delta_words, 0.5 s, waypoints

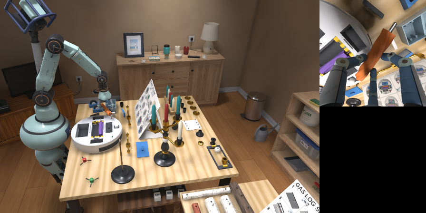R -380 940 1457, 0 100 2, 80 -1 59, 40, tips 0 -24 147, 25 16 147, -25 16 147. Base. Camera 1080, 1 53 85, 100 -2 0

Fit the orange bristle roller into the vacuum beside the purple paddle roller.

R left 40 down 9 near 134 tipnear 1 cw 26 close 15t500514494i495490497m505491497 B500500500
